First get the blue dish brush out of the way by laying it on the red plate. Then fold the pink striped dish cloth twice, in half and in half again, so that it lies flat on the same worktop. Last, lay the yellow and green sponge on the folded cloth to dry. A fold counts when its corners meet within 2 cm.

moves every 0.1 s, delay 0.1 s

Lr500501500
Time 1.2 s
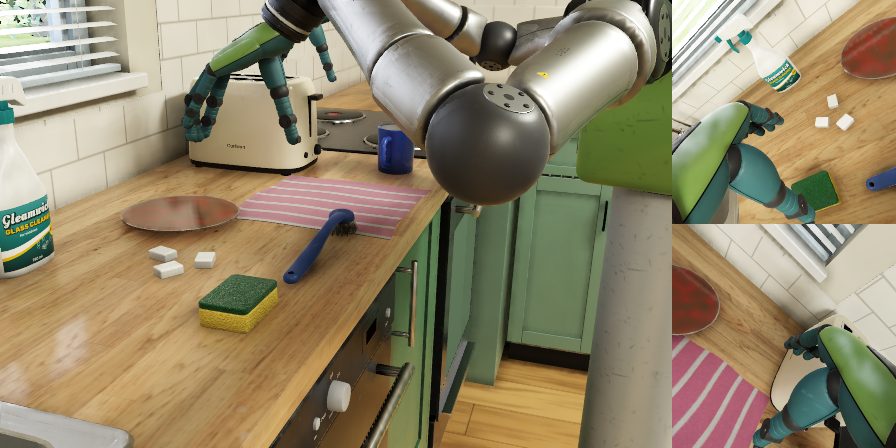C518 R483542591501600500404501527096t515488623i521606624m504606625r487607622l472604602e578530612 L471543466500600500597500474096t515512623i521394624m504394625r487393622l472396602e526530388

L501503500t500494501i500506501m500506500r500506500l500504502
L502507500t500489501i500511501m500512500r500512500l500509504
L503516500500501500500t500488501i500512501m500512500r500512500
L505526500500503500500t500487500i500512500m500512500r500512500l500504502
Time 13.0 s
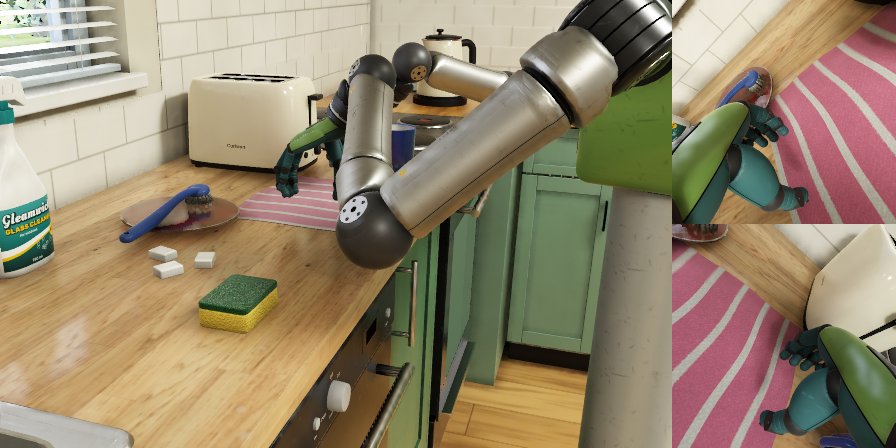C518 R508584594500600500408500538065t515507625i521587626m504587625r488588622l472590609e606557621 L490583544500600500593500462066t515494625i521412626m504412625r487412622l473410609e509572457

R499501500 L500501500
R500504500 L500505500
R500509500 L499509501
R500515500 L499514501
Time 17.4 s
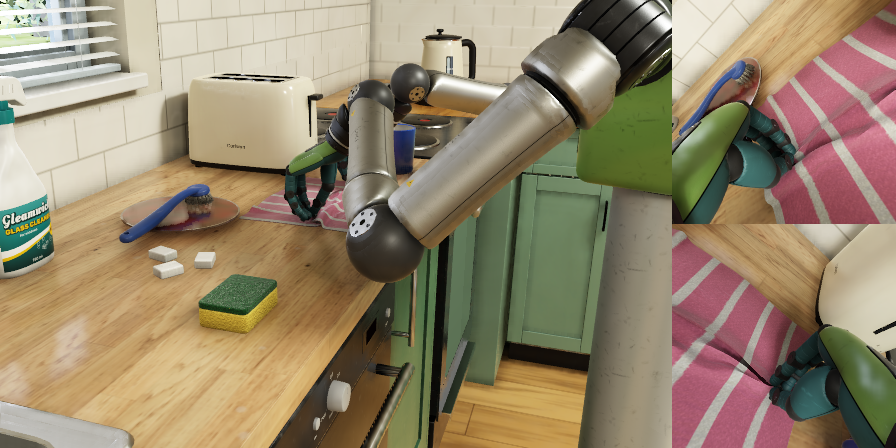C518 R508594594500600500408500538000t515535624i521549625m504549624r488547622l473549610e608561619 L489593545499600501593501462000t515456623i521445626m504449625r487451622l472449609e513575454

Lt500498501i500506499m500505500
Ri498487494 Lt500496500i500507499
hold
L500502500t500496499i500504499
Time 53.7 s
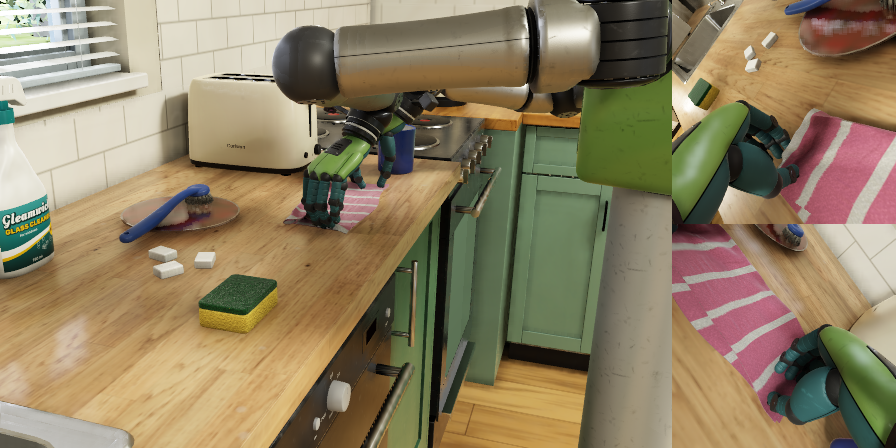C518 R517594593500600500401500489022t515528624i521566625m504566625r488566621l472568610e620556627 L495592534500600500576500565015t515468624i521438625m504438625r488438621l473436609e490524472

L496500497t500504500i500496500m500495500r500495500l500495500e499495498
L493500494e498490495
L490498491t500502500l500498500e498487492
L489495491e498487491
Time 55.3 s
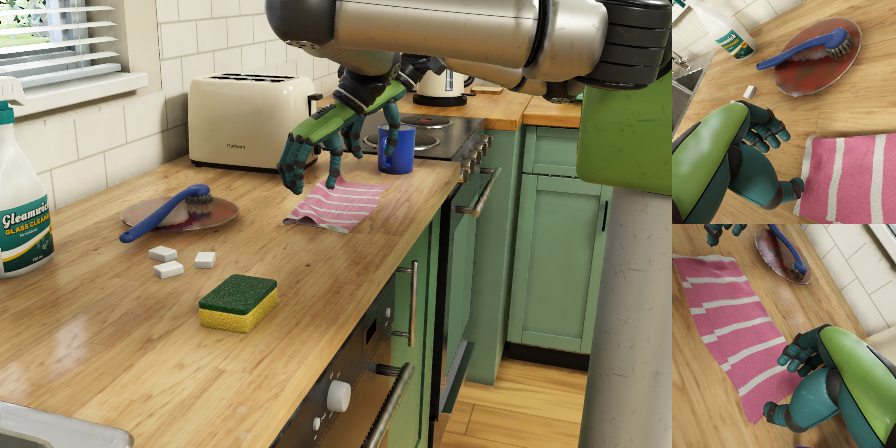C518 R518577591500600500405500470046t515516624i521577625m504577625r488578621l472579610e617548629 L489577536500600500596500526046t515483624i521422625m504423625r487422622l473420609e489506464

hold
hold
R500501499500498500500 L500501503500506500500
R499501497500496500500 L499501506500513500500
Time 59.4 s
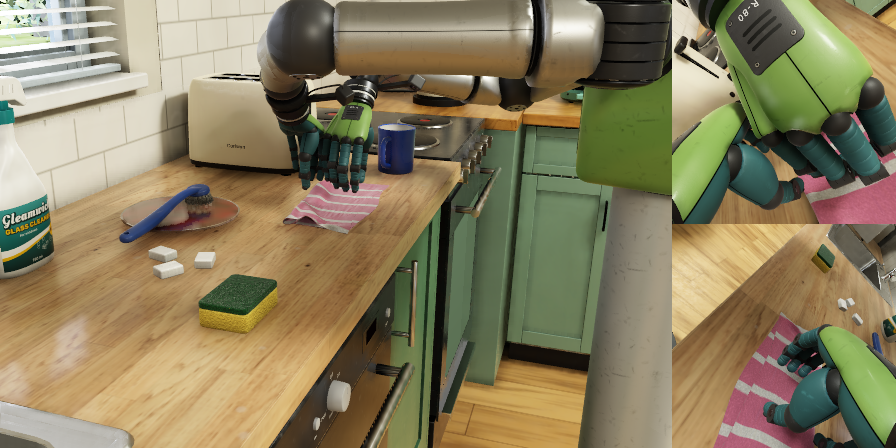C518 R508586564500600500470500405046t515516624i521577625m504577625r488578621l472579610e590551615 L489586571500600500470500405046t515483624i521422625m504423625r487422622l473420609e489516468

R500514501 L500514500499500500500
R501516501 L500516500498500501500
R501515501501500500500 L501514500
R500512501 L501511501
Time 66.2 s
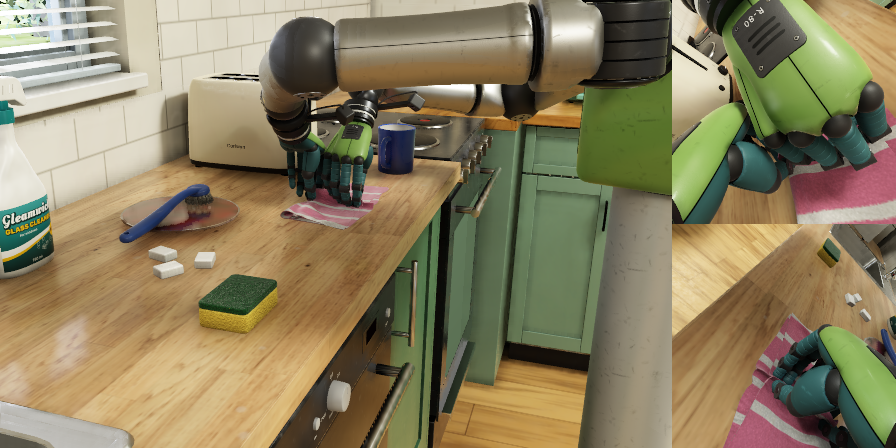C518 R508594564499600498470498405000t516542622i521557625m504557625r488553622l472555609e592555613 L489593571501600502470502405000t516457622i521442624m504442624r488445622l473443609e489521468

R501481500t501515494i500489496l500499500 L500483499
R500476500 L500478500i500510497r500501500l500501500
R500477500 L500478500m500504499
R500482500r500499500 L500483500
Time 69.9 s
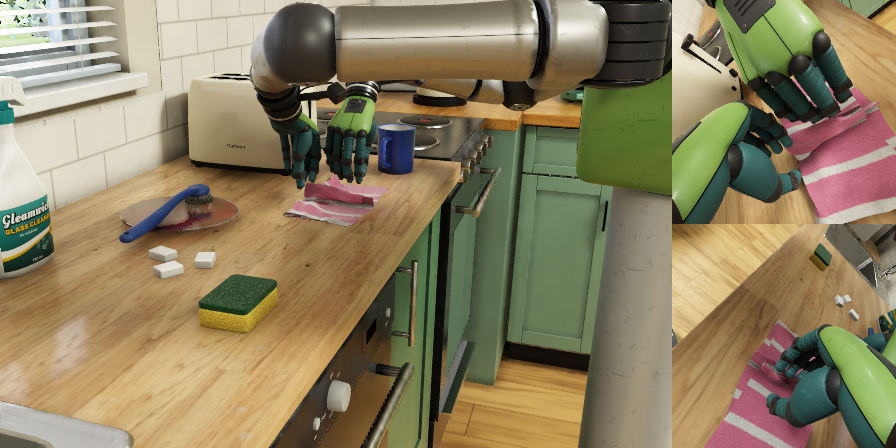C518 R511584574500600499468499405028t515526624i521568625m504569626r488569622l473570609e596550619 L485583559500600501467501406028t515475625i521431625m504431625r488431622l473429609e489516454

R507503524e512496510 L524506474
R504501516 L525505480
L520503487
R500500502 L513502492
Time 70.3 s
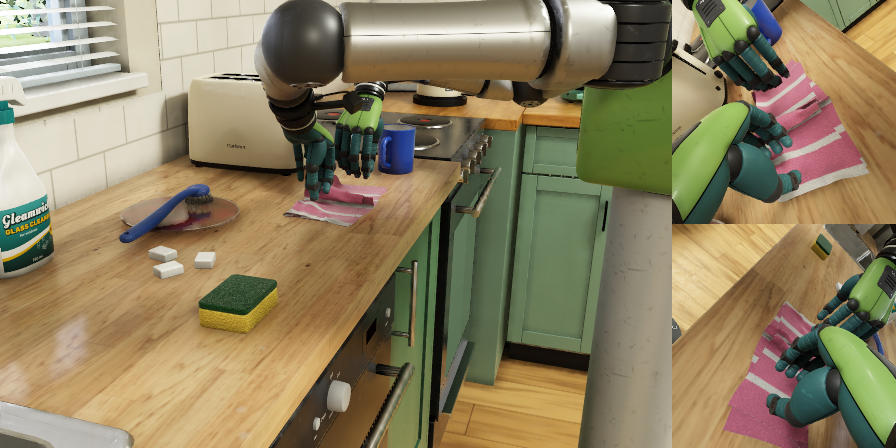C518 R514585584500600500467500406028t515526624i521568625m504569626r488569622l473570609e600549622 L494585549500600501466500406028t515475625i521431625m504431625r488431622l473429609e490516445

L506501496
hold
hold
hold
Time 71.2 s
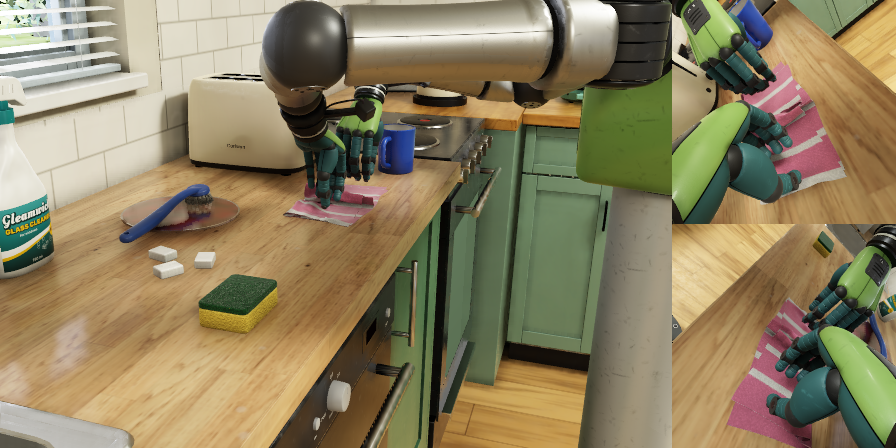C518 R514588584500600500467500406028t515526624i521568625m504569626r488569622l473570609e600551621 L497589547500600500466500406028t515475625i521431625m504431625r488431622l473429609e490517445

R500514500 L501512501
R500509500 L500509501
R500505500 L500505500
R500503500 L500504500
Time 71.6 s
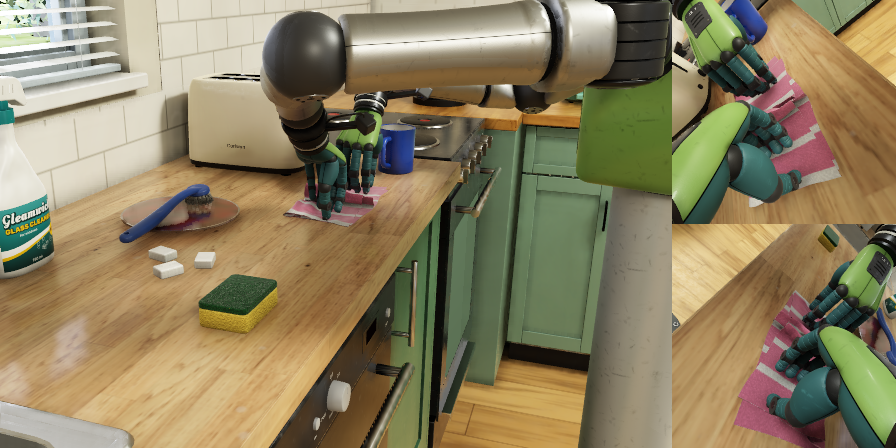C518 R514593584500600500467500406028t515526624i521568625m504569626r488569622l473570609e601553620 L497593548500600500466500406028t515475625i521432625m504431625r488431622l473429609e490519445

R500503500
R500503500 L500503500
R500504501
R501504502 L499503498
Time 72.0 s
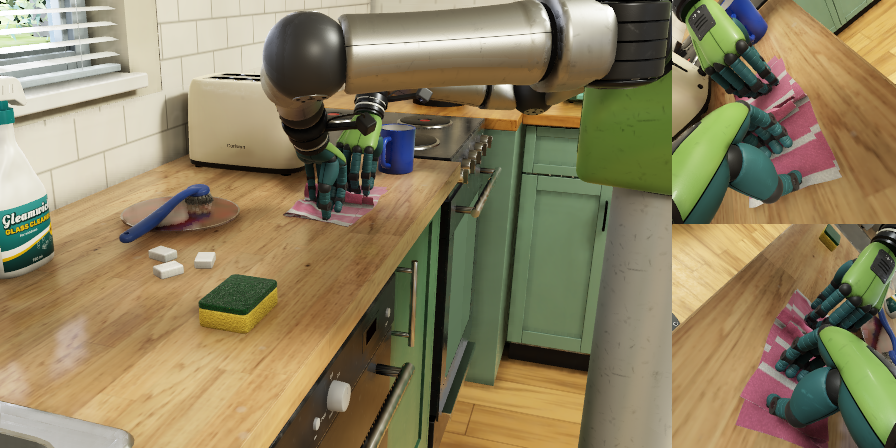C518 R514594584500600500467500406028t515525624i521568625m504569625r488569622l473570609e601553620 L497593548500600500466500406029t515475625i521432625m504431625r488431622l473429609e490519446

R502504505 L498502495
R503504509 L497503492
R504503511500501499500m500499500 L497503491
R504503512t500498501i500499500 L497503490
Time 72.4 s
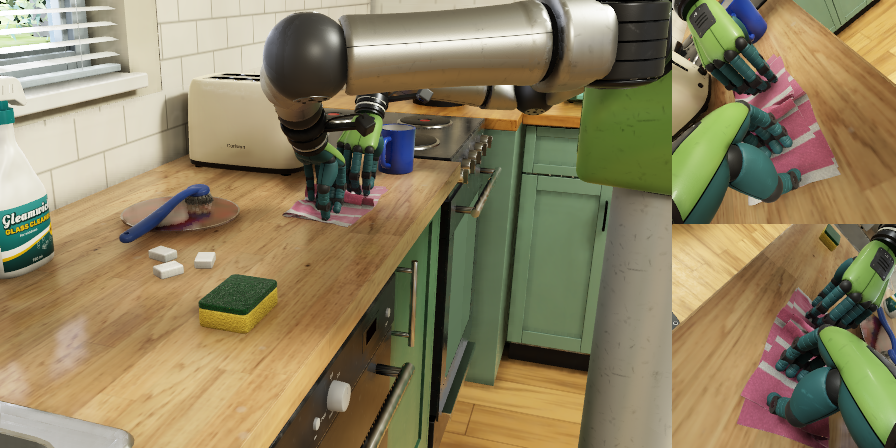C518 R515594586500600500467500406027t515527624i521569626m504569625r488569622l473570609e602553621 L496593546500600501466500406026t515472624i521431625m504431625r488431622l473429609e490519443

R504504511 L497503490t500503500m500501500
R504503510t500497501 L497503491t500504500
R503503507 L498503493i500501500
R502504505t500496501 L499503495t500504501
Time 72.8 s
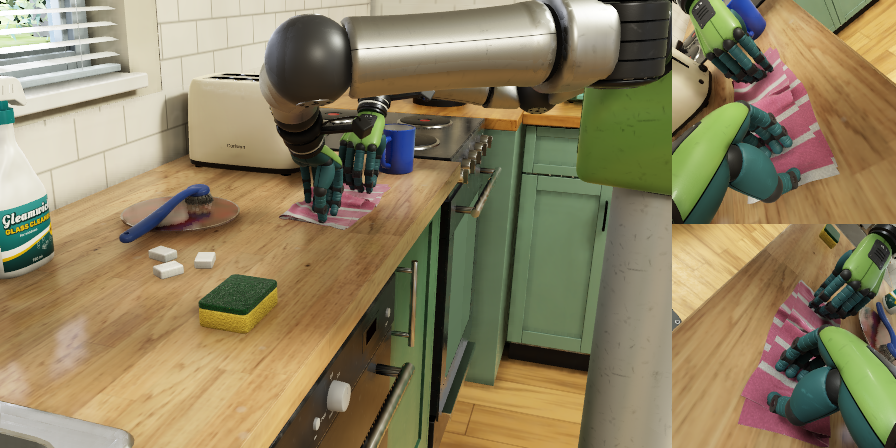C518 R516594590500600500466500406026t515527624i521568626m504568625r488569622l473570609e604553622 L495593543500600501466501406027t515473624i521431625m504432625r488431622l473429609e491520440

Rt500495501 Lt500504501
hold
Lm499500500
Rt500494500m500499499
R500503502 Lt501504501
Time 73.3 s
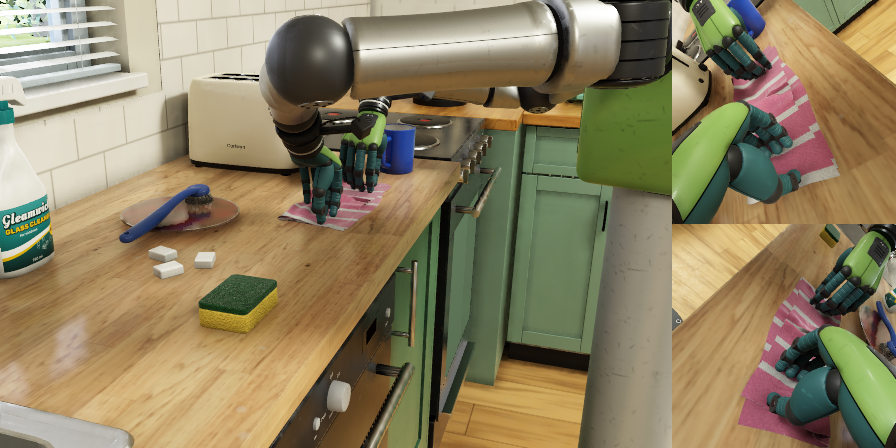C518 R517594590500600500466500406027t515527624i521568626m504568625r488569622l473570609e604553622 L495593542500600501466501406027t515474624i521432625m504432625r488431622l473429609e491520440

L500504499
R501502503m500501501
R502502505m500501501 Lt501504501
R503502507t500501500i500498499r500496500l500496500 Lm501500500
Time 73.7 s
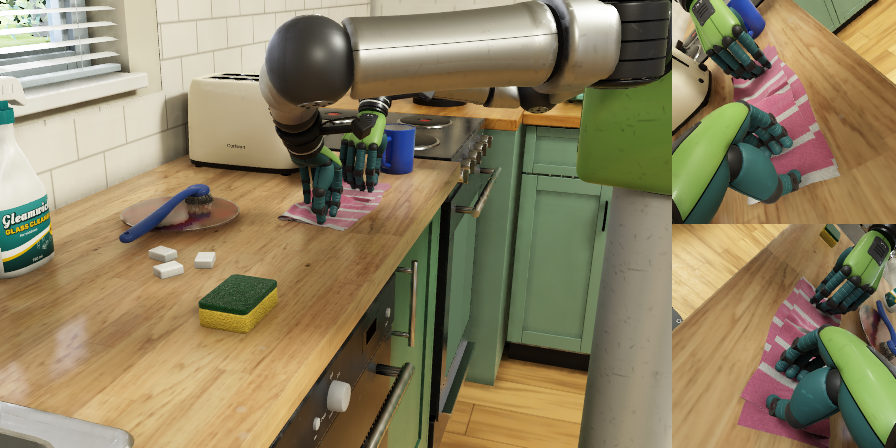C518 R517594591500600500466500406029t515524624i521568625m504568625r488569622l473570609e604553622 L495593542500600501466500406027t515474624i521432625m503432625r488431622l473429609e491520440

R503502508t501507499i500495499m500499499r500494500l500494500
R503502509t501511498i500494499m500497499
R502502508r500497500
R502501506t500503500r500498500l500498500
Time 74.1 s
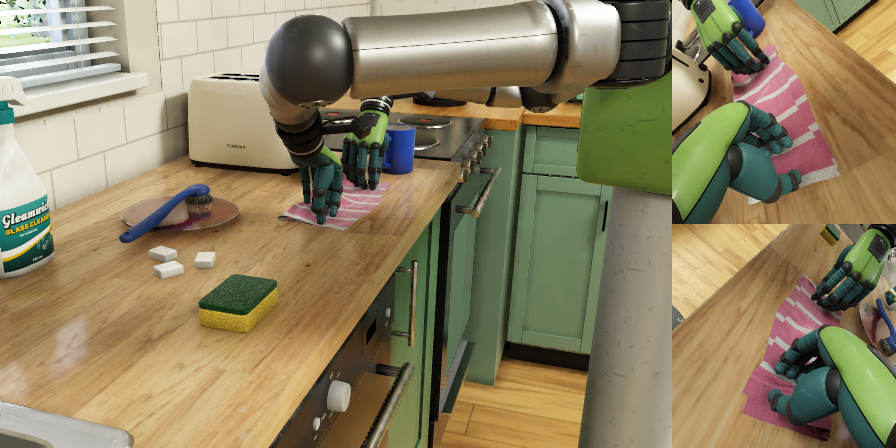C518 R518594594500600500466500406016t516534622i521564625m504566624r488563622l473565609e605552623 L495593542500600500466500406028t515474624i521432625m504432625r488431622l473429609e491520440

Rt500498501i500498500r500497500l500498500
Rl500498500 Lt501505501
Rt500497501m500499501r500498500l500498500
Rt500497501r500498500
Ri500498500
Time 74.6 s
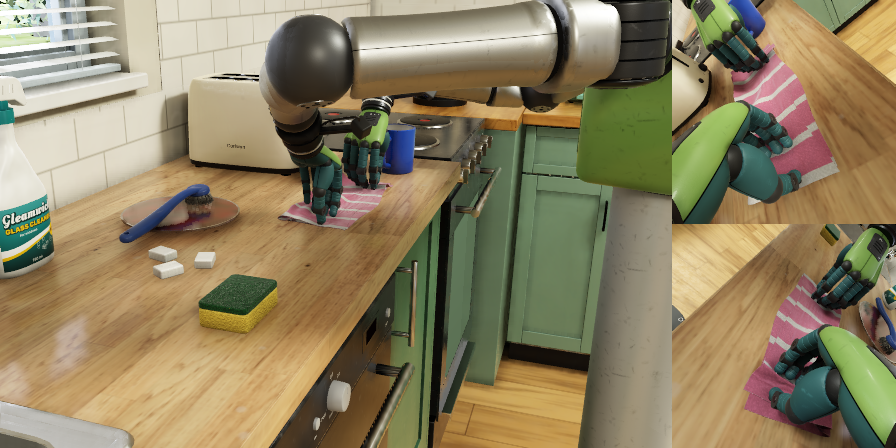C518 R518594595500600500466500406018t516532624i521565625m504565625r488560622l473562609e606552623 L495593542500600501466500406028t515475624i521432625m504432625r488431622l473429609e491520440

Rt500497501i500499500r499500500
R500502502t499494501i500502500m500503500r500506500l499505500
R501502503t499491501i500507500m500507500r500510500l500510500
R501502504t499490501i500508500m500508500r500513500l500510500
R501499504t500490500i500507500r500509500l500509500 L500502499
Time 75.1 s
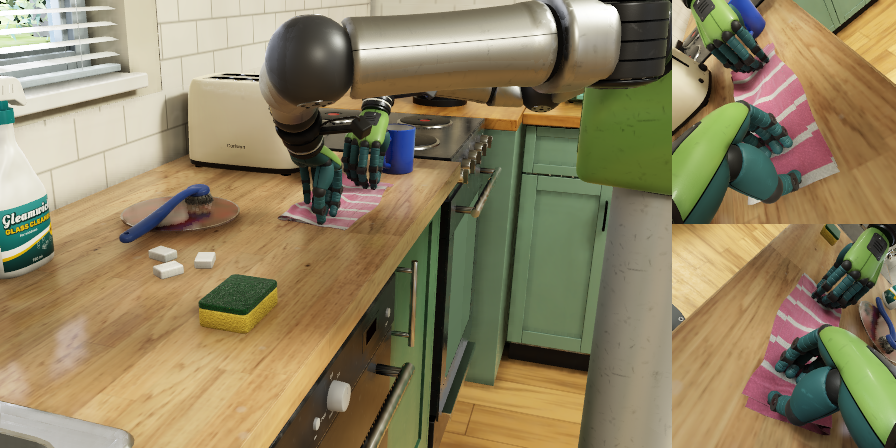C518 R519594596500600500466500406028t515528624i521570625m504571625r487569622l472570610e606552624 L495593542500600501466500406028t515475624i521432625m504432625r488431622l473429609e491520440

R501494502t500490500i500505500m500504500 L500498498
R500488500t500491500i500502500 L500491499
R499482499t500498500m500499500 L500483499t501502501
R500483499500503500500t500506500i500495500m500495500r500495500l500496500 L500482500500497500500t500497500
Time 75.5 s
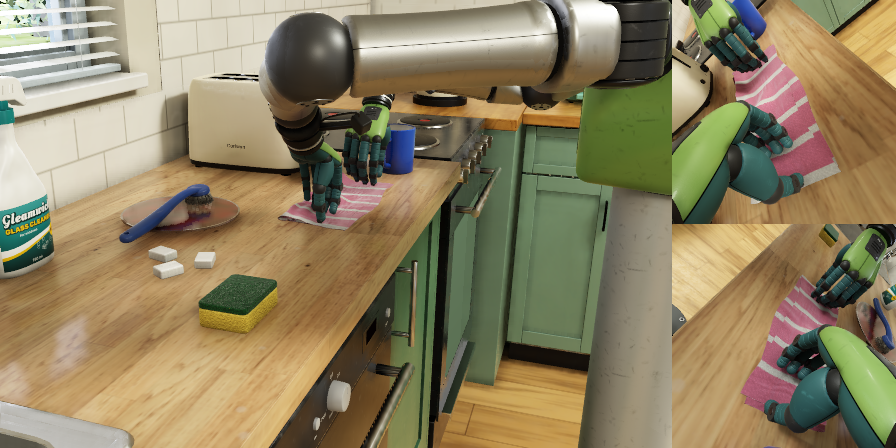C518 R519589596500600500466500406042t515517624i521574625m504574625r487574622l472575610e606551624 L495589542500600500466500406032t516479625i521432625m504432625r488431622l473429609e491518439

R500489499500509500500t500506500 L501488500500491500500t499496499
R500495499500515500500t500505500i500495500m500496500 L501495500500486500500
R500498499500518500500t500501500i500499500m500499500 L501499499500483500500e501488496
R500499499500518500500t501507499i500496499m500498499 L501500499500482500500
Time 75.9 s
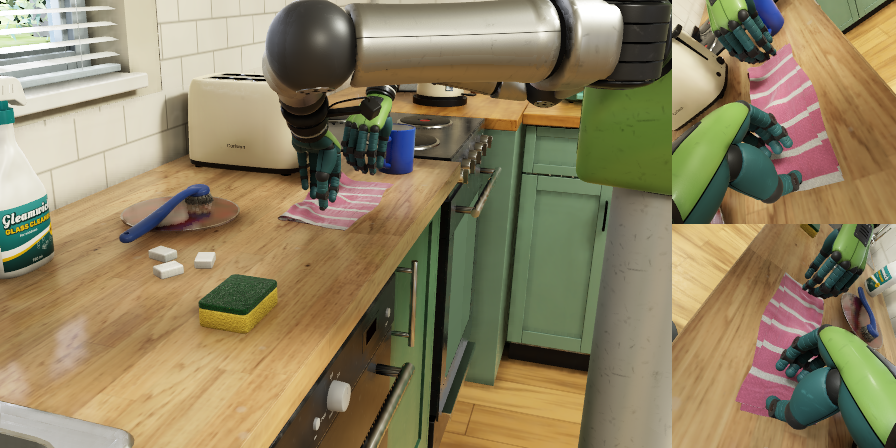C518 R519586596500600500449500414031t515523624i521569625m504569625r487569622l472571610e610550626 L495586541500600500484500401028t515475624i521432625m504432625r488431622l473429609e491514437

R500500500499518500500t500499500i500499500m500499500 L501499499500482500500
R499500499499518500500t500507499i500495499m500498500 L501500499500482500500
R499500499500518500500t499499501i500501501m500500501e512498505 L502500499500483500500
R500500499500518500500 L502500499500483499500
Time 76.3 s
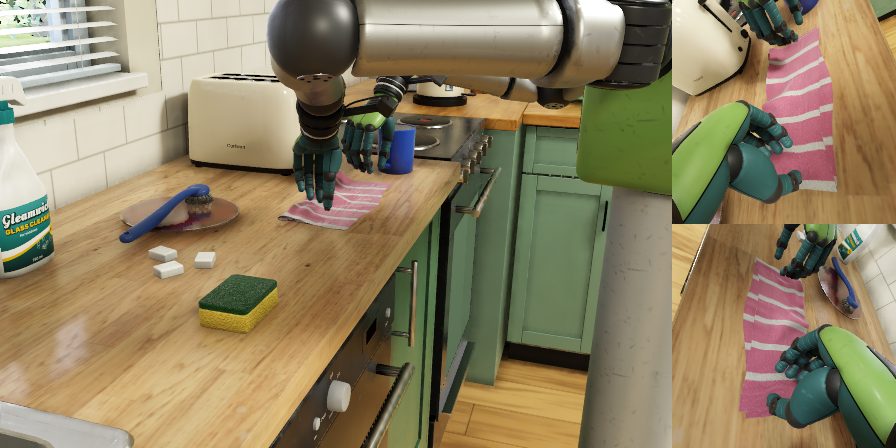C518 R518586596501600499427500431023t515528624i521566625m504568625r487569622l472571610e615551628 L496586541500600500511500401028t515475624i521432625m504432625r488431622l473429609e492513435

R500500499500518500500m500501500 L502500499500482499500
R500500499500518500500t500499500i500501500 L502500499500482500500
R500500499500518500500 L501500499500482500500
R500500499500519500500 L501500499499482500500e498503505
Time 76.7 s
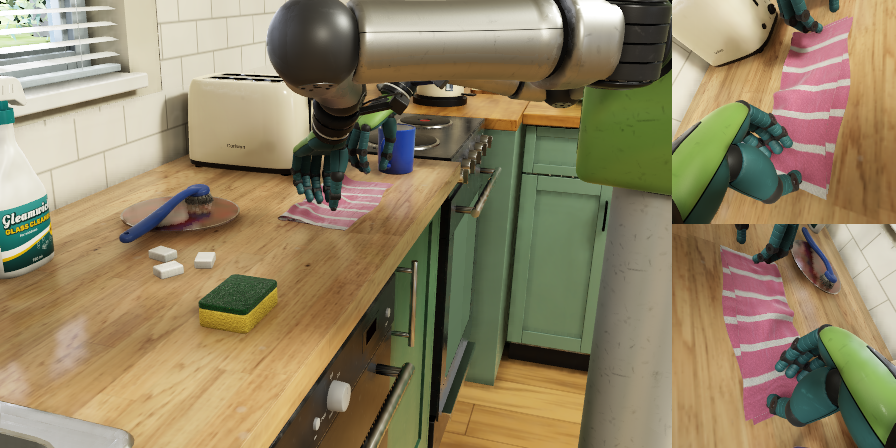C518 R519586596501600499411500454028t515526624i521568626m504568625r487569622l472571610e619551629 L496586540500600500537500407028t515475624i521432625m504432625r488431622l473429609e492515435

R499500499500519500500 L501500499499482500500e498502508
R500501499500518500500 L502500499500482500500e498504508
R500501499500518500500 L501500499500482500500e498505508
R500500499500518500500 L501500499500482500500e498505510
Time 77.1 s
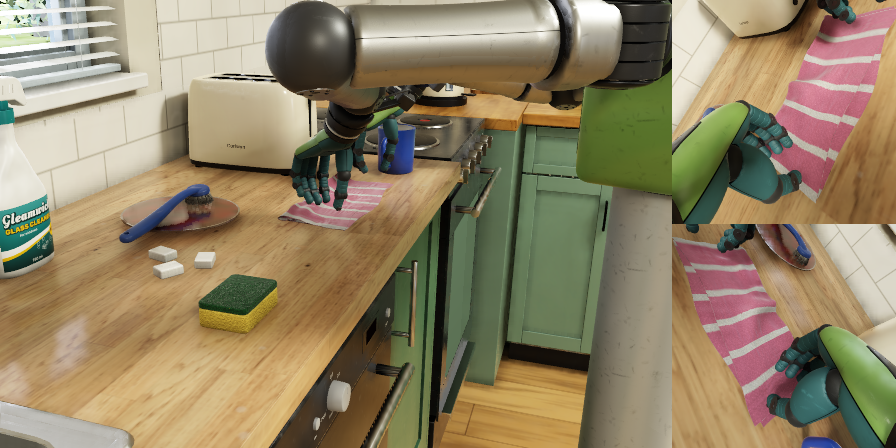C518 R518586595500600500402500480028t515525624i521568626m504568625r487569622l472571610e620552629 L497586540500600500560500420028t515475624i521432625m504432625r488431622l473429609e491517439

R500500499500518500500 L501500500500482500500e497504512
R500500499500518500500 L502501499500482500500e497504514
R499500499500518500500 L502501499500483500500
R499500499500518500500 L501500499499483500500
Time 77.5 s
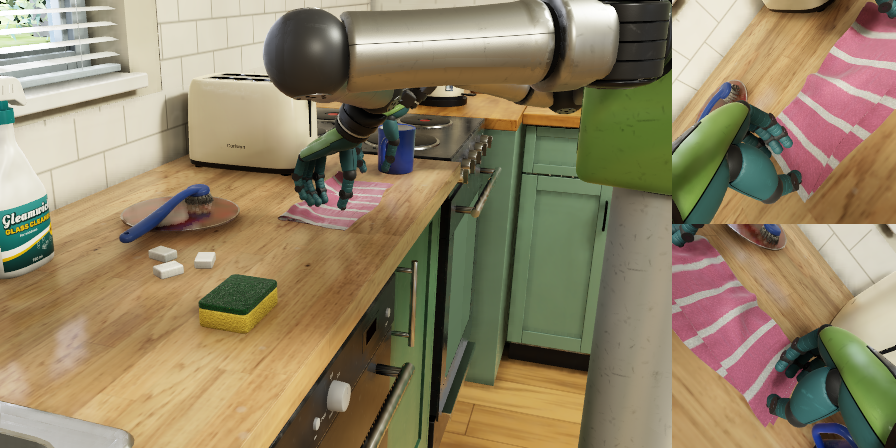C518 R518586595500600499400500507028t515525624i521568626m504568625r487569622l472571610e619555627 L497586539500600501580500439028t515475624i521432625m504432625r488431622l473429609e490519444

R500500499500518500500 L501500499499482500500
R500500499500518500500 L502500499500483500500
R500500499500516500500 L501500499500484500500
R500500499500512500500 L500500499499488500500
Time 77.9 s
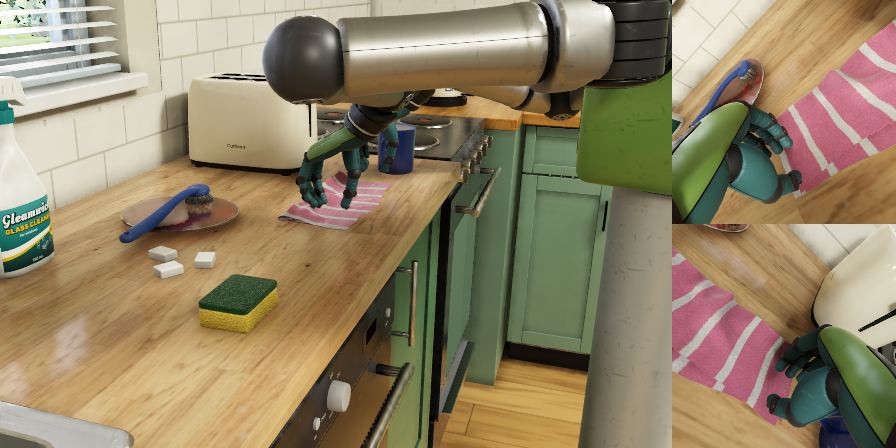C518 R518586594500600499406500533028t515525624i521568626m504568625r487569622l472571610e616557625 L498586539501600501592500462028t515475624i521432625m504432625r488431622l473429609e489521450

R500500500500506500500
L500500500500499500500
hold
hold
R500502500500500499500 L500502500
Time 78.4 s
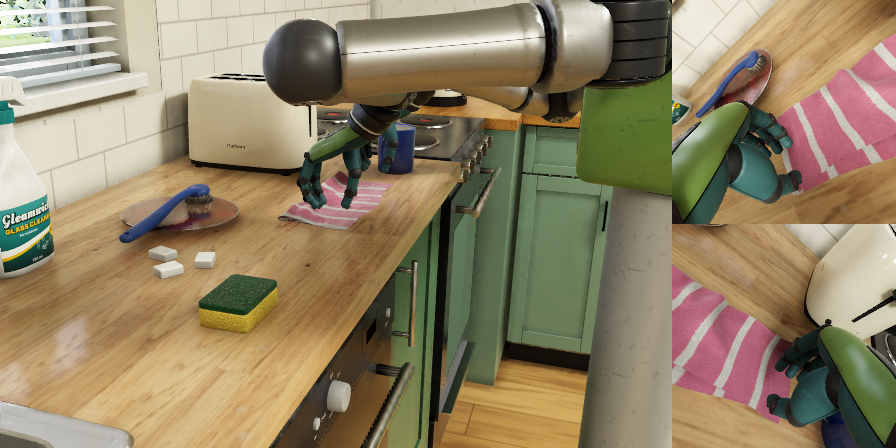C518 R518586594500600499407500538028t515525624i521568626m504568625r487569622l472571610e615558624 L498586539501600500594499466028t515475624i521432625m504432625r488431622l473429609e489521451

R500505500 L500505500
R500509499 L499509500
R500513499501500500500 L499513500500500501500
R500514499 L499514500
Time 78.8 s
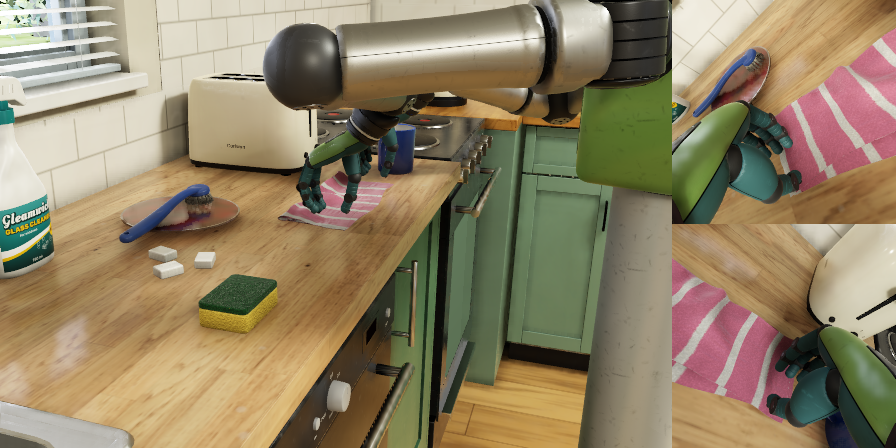C518 R518590594501600500408501538028t515525624i521568626m504568625r487569622l472571610e616559623 L498589539500600500594500466028t515475624i521432625m504432625r488431622l473429609e489523452

R500512500 L499512500
R500509500 L500509500
R500506500 L500506500
R500504500 L500505499499500500500i500499500
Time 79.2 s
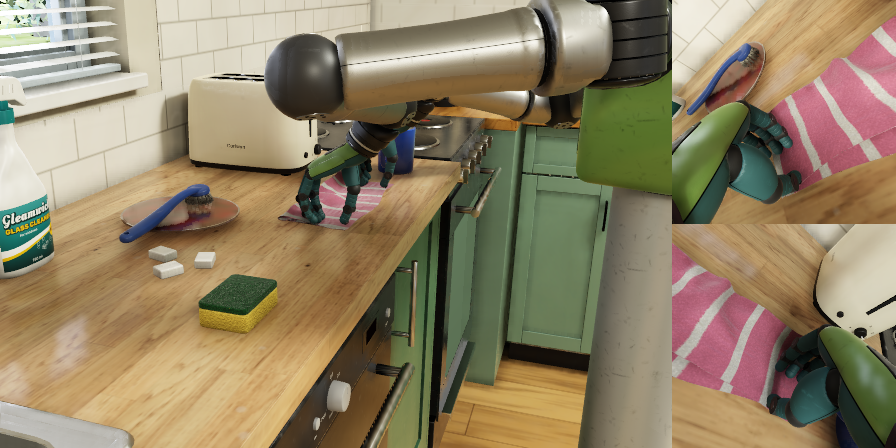C518 R518594594500600500408500538028t515526624i521568626m504568625r487569622l472571610e617561623 L497593539500600501594501466028t514475624i521432625m504432625r488431622l473429609e489525452

R500504500
R500505500 L500504499t501499500
hold
Rt501505500i500494500m500495500r500495500l500495500 Lt500496500i500504500m500504500r500505500l500505500
R499504500 L499503500
Ri500494500m500495500r500495500l500494500 Lt500496500i500504500m500504500r500505500l500505500
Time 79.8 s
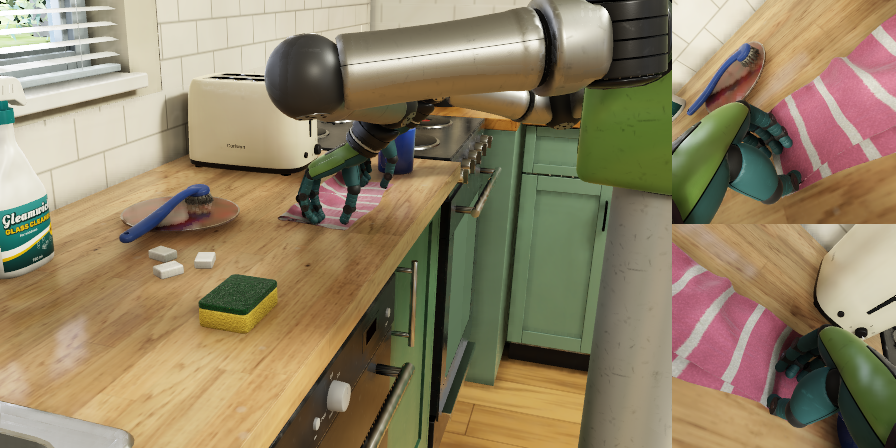C518 R518594594500600500407500538024t515526624i521566626m504566625r487566622l472569610e616561622 L497593539500600500594500466026t515474624i521433625m504434625r488434622l472431609e489525452

R499505501t500505500i500493500m500495500r500495500l500494500 L498504500t500495500i500504500m500504500r500505500l500505500
Ri500494500m500495500r500495500l500494500 Li500504500m500504500r500505500l500505500
R499504501t500505500i500493499m500495500r500495500l500494500 Lt501499500i500505500m500504500r500505500l500504500
Rt500506500i500492499m500495500r500495500l500494500 L498503500i500505500m500504500r500505500l500504500
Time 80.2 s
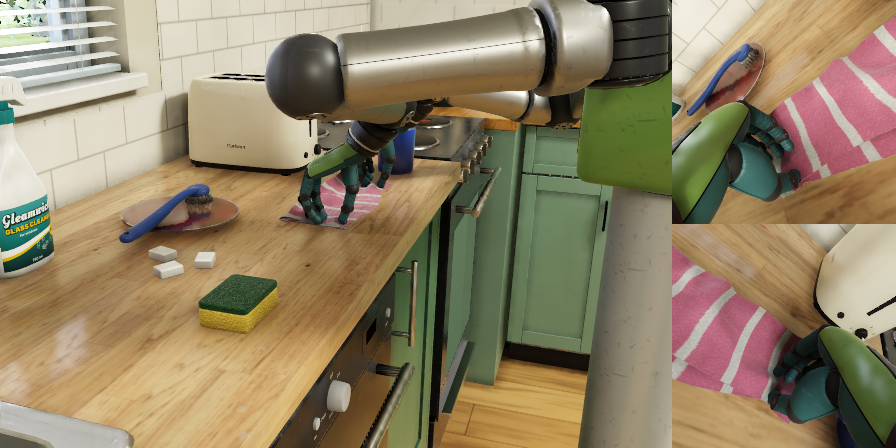C518 R518594594500600500407500538013t515530625i521558626m504559625r487559622l472560610e616561622 L497593539500600500594500466019t514473625i521439625m504439625r488441622l472438609e489525452

R499505501t500506500m500495500r500495500l500494500 L497503500i500505500m500504501r500505500l500504500
R499504501t500501500i500494500m500495500r500495500l500494500 Li500505500m500504501r500505500l500504500
R499504501i500494499m500495500r500494500l501494500 L498504499i500506500m500505500r500505500l500504500
Ri500494499m500495500r500494500l501494499 L498504500i500506500m500505500r500505500l500504500
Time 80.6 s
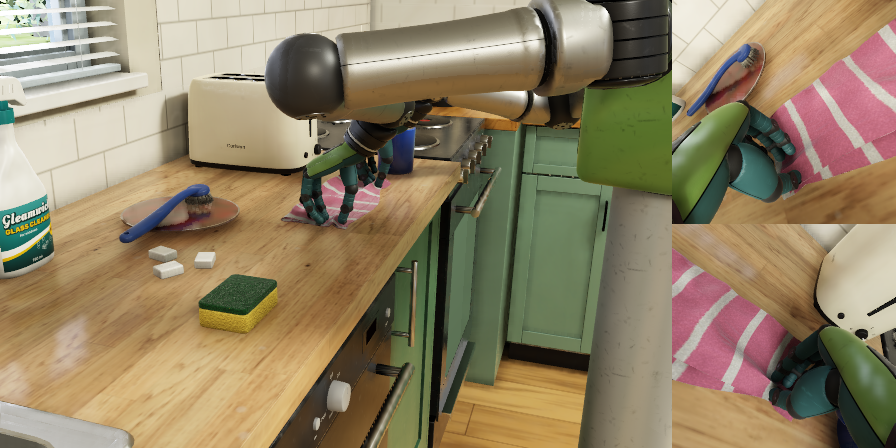C518 R517594594500600500407500538005t515532625i521552626m504554626r487554622l472554610e616561622 L496593539500600500594500466016t515474625i521443626m504444626r488446622l472442609e489525452

R499504501m500495500r500494500 Li500507500m500505500r500505500l500504500
Rt500504499i500499500m500499500 L499504500i500507499m500505500r500505500l500504500
Rt501513497i499497499m500498499 Li500506498m500505500l500505500
R500504501t502521493i499493497m500496497 Lt500493499i500503499m499500500l500504500
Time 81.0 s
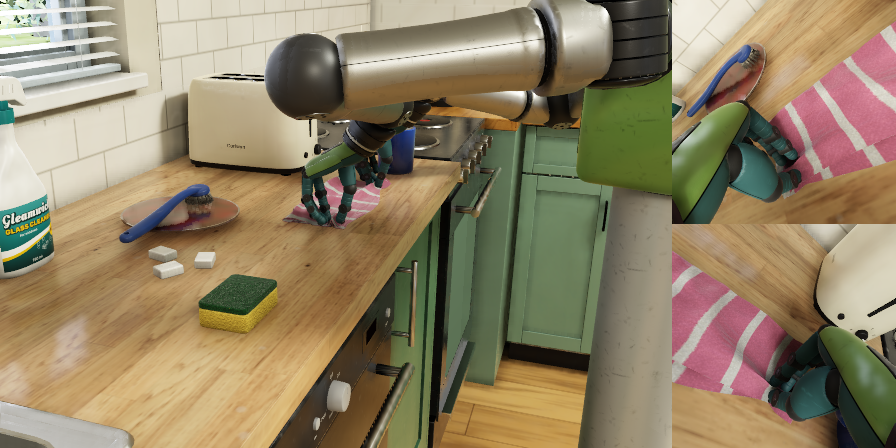C518 R517594595500600500407500538001t515532625i521547625m504550626r487547622l473549609e615561622 L496593540500600500594500466008t515474625i521451625m504450625r487452622l472447609e489525452

R500504501t503525491i499489495m500494497 Lt501485497i499505498m500501499
Lt502478494i499509497m500503498
R500504501m501496498 L499503499t502477492i499510495m500505497
Rm501496498 Lt502479493m500505498
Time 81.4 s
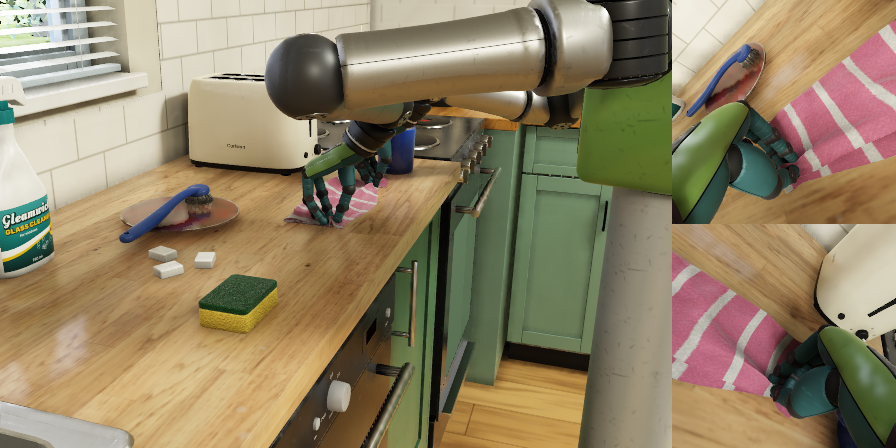C518 R517594595500600500407500538000t515538624i525547625m503547624r487547622l473549609e615561622 L496593540500600500594500466000t515467624i521454624m504452624r487453622l472451609e489525452

Rt502521492 Li499511495
Lt503479493
hold
Rt502521492 Lt502478492m501504498
R500503501 L499502500
R499500501 L498499500
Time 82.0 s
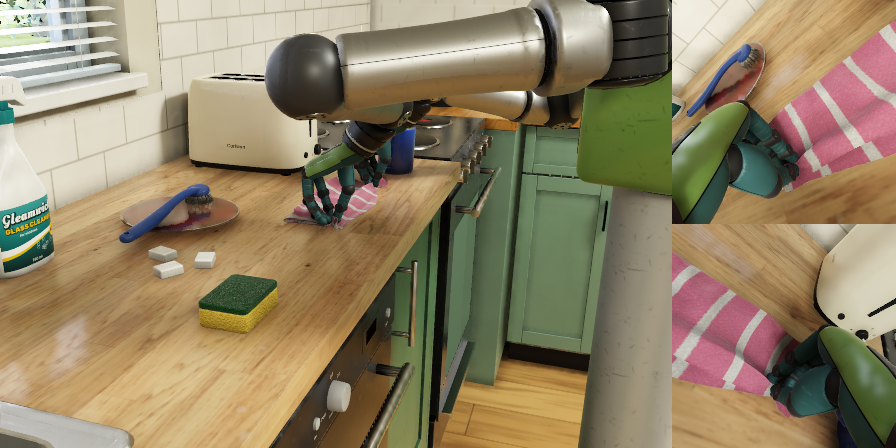C518 R517594595500600500407500538000t516538624i526547625m504548625r487547622l473549609e615561622 L496593539500600500594500466000t515467624i521454624m504454624r487453622l472451609e489525452

R498494502m501495498 L497493500
R496486502 L496486501
R496480502 L496481502
R495478502 L495480502
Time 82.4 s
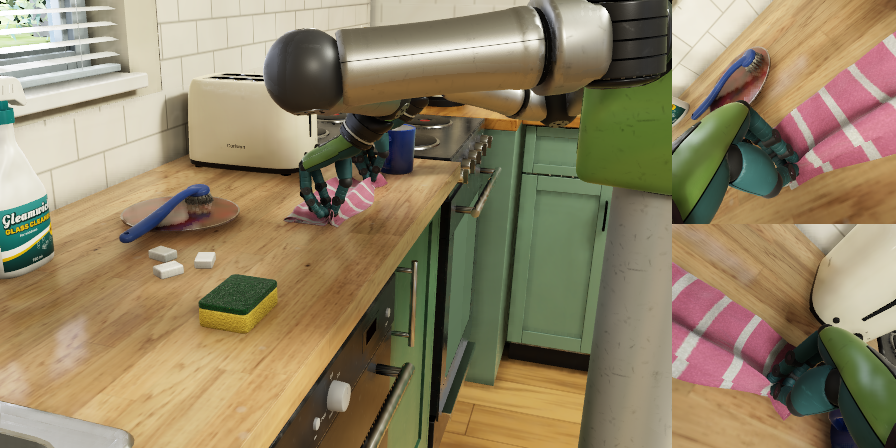C518 R515589595500600500408500538000t516539624i526548625m505548625r487547622l473549609e613559623 L494588540500600500594500466000t515466624i521454624m504454624r487453622l472451609e489523452

R496481502 L495482502
R497487501 L497488501
R499492501 L499493500
L499497500
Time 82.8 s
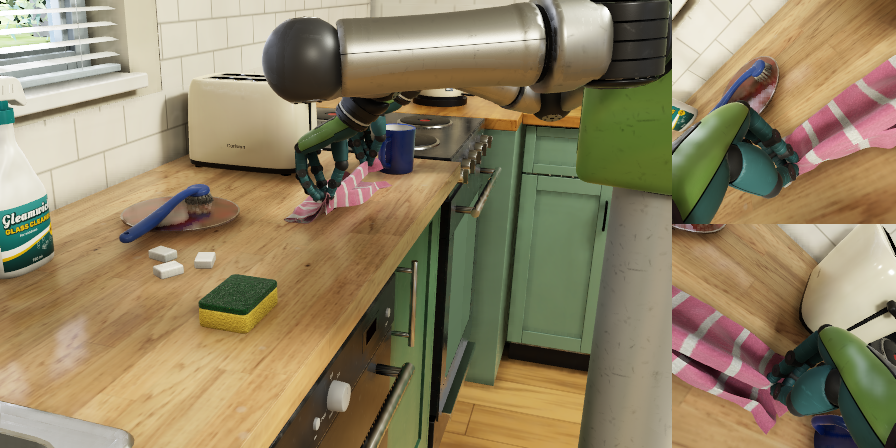C518 R514583596500600500408500538000t516539624i526548625m505548625r487547622l473549609e611557623 L493582540500600500594500466000t515466624i521454624m504454624r487453622l472451609e489520451

hold
hold
hold
R503503499
R506507497501500501500
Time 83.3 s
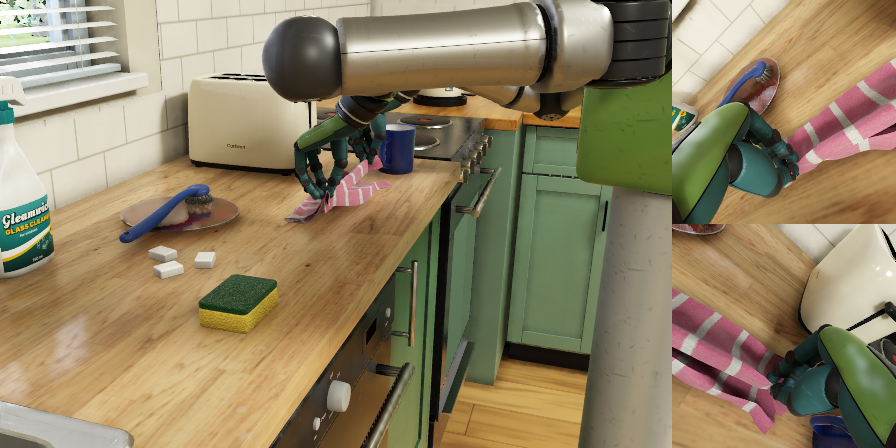C518 R515583596500600500408500538000t516539624i526548625m505548625r487547622l473549609e611557623 L493582540500600500594500466000t515466624i521454624m504454624r487453622l472451609e489520451

R511512494501500502500
R513515493501500502500
R509516496501500502500
R503516498
